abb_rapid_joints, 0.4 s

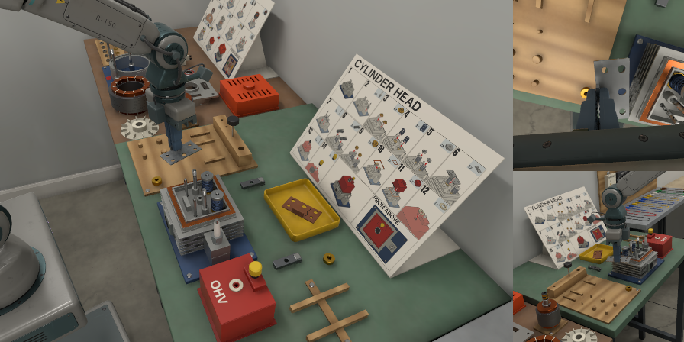R joints -21 9 -16 117 3 54 -6, 463 43 924, 1 0 -100, 16 -99 0, 3. Torso joints 399. Base. Camera 188 -606 1454, 46 59 -66, 81 -58 5
MoveAbsJ [-21.0,9.2,-16.2,116.6,2.9,54.1,-6.0], vmax, fine, tool0;
g_MoveTo 2.9;
Set_torso [399.2];
Set_base [0.0,0.0,0.0];

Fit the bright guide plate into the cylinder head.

MoveAbsJ [-16.9,4.8,-16.4,116.3,1.3,58.4,-27.1], vmax, fine, tool0;
g_MoveTo 0.0;
Set_base [-0.1,0.0,0.0];
